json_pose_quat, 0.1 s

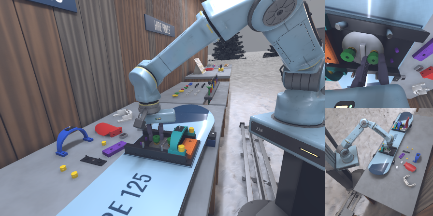R 626 -50 79, -1 0 -100, 95 -30 -1, 23. Base. Camera 715 425 325, -25 -92 -30, -96 28 -7
{"arm": {"position": [0.626, -0.050, 0.079], "rotation": [0.003, -0.805, -0.593, 0.005], "gripper": 0.023}, "base": [0.000, 0.000, 0.000]}

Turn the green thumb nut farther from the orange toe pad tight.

{"arm": {"position": [0.626, -0.050, 0.078], "rotation": [0.003, -0.810, -0.586, 0.005], "gripper": 0.038}}
